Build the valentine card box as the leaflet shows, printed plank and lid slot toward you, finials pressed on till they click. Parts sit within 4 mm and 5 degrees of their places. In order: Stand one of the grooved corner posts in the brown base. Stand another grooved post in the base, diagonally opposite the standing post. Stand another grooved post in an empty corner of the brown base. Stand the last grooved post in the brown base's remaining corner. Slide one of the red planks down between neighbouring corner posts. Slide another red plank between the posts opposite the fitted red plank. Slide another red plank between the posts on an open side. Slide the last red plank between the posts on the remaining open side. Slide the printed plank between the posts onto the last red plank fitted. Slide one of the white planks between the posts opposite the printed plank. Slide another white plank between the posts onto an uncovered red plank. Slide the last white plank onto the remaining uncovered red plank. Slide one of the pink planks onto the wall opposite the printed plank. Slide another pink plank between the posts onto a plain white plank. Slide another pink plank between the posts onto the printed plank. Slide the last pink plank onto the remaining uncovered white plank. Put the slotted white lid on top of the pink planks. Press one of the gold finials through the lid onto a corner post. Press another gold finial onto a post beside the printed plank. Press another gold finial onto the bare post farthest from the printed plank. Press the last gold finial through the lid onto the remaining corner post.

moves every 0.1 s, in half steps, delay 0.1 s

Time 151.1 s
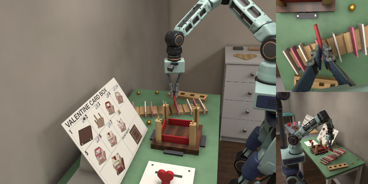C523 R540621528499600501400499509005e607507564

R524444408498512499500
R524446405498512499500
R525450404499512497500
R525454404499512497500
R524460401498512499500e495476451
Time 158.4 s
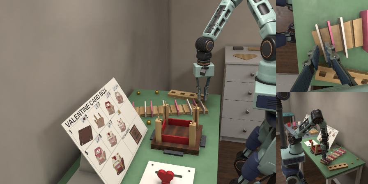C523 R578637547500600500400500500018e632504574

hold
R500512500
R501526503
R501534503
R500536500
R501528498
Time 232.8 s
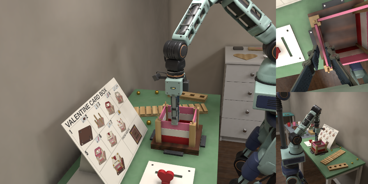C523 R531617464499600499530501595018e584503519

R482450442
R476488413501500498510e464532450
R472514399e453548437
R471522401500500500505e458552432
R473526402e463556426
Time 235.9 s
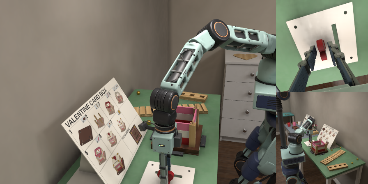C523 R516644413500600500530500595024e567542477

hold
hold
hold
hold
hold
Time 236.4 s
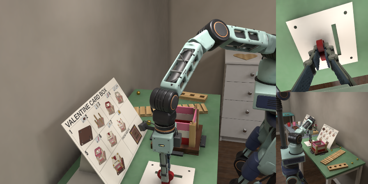C523 R516644413500600500530500595013e567542477

hold
R500482500
R502458501500502500500
R502432505500514500500
R502416513500526500500e510452519
R504414521500532500500
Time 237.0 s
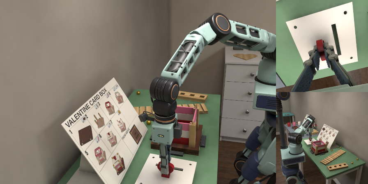C523 R517631414499600500540500592013e569534480

R508420527500534500500
R508428534501536498500
R509430542501538498500
R510434547500536500500
R513436551500536500500
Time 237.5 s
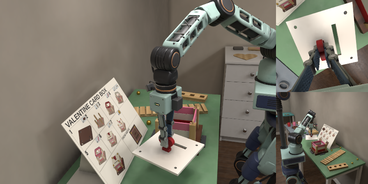C523 R519611424499600500568501573013e575518488

R513440554501536498500
R513444558501536498500e529452542
R516448562501536498500e532452546
R517452567500538500500
R517458567500536500500
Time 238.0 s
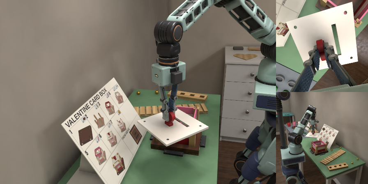C523 R523596440499600499589501545013e584503500

R516462569501536498500
R517466572501536498500
R518472574501536498500
R518478577501536498500
R518484577501536498500
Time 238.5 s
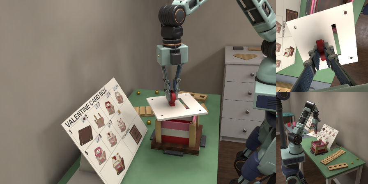C523 R528588460499600499599501513013e597492509

R519496580501538498500
R520508578500538500500e537480528
R518526570500536500500
R514542561501534498500
R510552543501526498500
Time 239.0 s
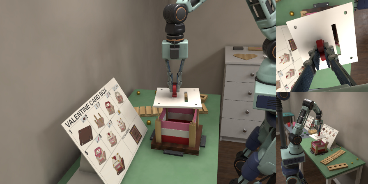C523 R533593480499600499598500478013e605487515

R506554522500518500500
R504542509
R501526503
R500510500500500500500
R500502500
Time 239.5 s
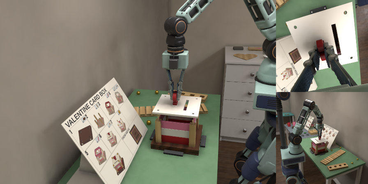C523 R534603483499600499595500470013e603489515

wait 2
R500508500
R500516500503500499500
R500518500
R501516498
R500516500
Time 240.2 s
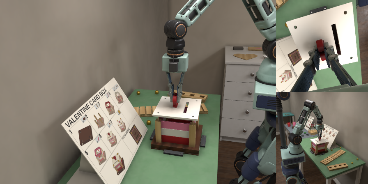C523 R534606483500600500595500470013e601490515

R500516500
R500518500
R500518500
R500516500
R500510500
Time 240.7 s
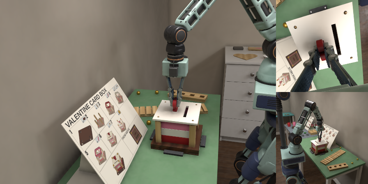C523 R534611483500600500595500470013e598491515

hold
R502500501
hold
hold
R500502500500500500512
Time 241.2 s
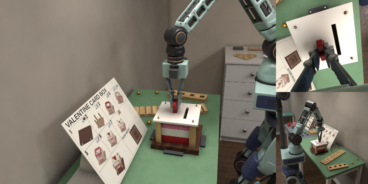C523 R534612483500600500595500470013e598491515

hold
hold
hold
hold
hold
R500480500
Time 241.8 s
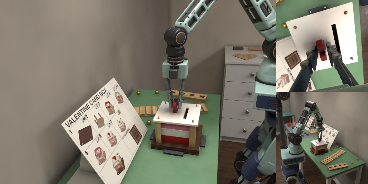C523 R534612483500600500595500470025e598492515

R498456499
R496428502
R491414511500500500505
R471432534e513494517
R450466559501500498509e482512527
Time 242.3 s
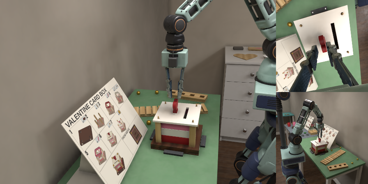C523 R532596484499600500595501470029e605487516

R436510572
R439542571500500500504
R445560565
R448570563500500500504
R452580556
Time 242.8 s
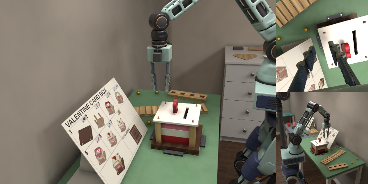C523 R517603503500600500595500470041e592497524

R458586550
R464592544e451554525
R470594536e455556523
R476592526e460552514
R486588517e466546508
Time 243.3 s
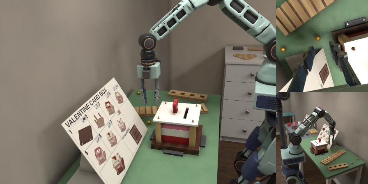C523 R507627515501600500595499470044e578512529

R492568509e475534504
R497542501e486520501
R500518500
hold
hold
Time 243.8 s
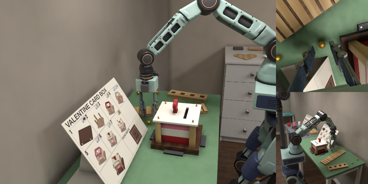C523 R505640517500600500595500470044e574518530

hold
hold
R500484500500494500500
R498466499500486500500
R495454502500476500500
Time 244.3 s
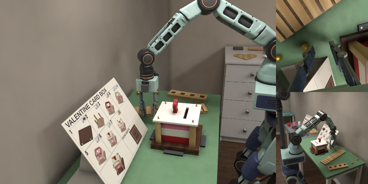C523 R505637517500600500596500473044e576516530

R492452502500468500500
R488450505500466500500
R486450504500464500500
R482454508500464500500
R473460510498464499500
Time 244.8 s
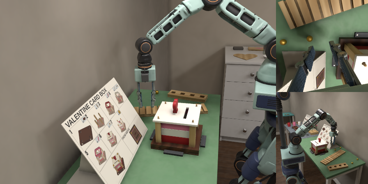C523 R502624517500600500600500503044e579513532

R465478513498464499500
R461500512500464500500
R468524512500464500500e474544513
R477542508500464500500e476546514
R484550507502464501500e480540511
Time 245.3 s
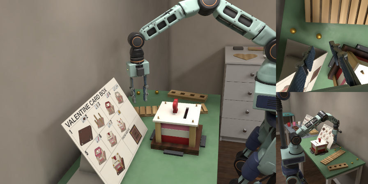C523 R494623521500600500593500537044e573522536

R489550503502464501500
R495550502500464500500
R497548501499468502500
R497540501499478502500
R500532500500486500500
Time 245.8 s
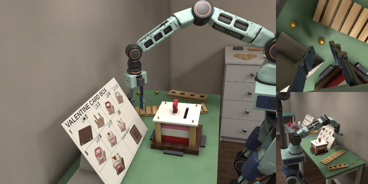C523 R492636522500600500577500564044e569531538

R498518499
hold
R500498500
hold
R500502500
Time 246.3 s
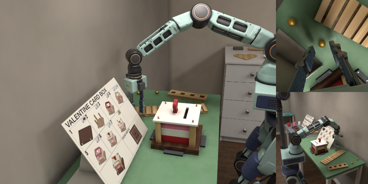C523 R492640522500600500574500567044e569532538

R500514500
R501528498
R501540498
R500544500
R499534502
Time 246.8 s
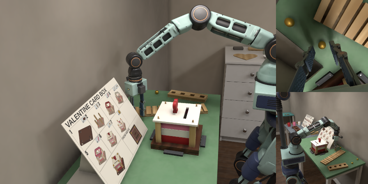C523 R492646521500600500574500567044e567536537

R500520500
hold
hold
hold
R500500500500500500460
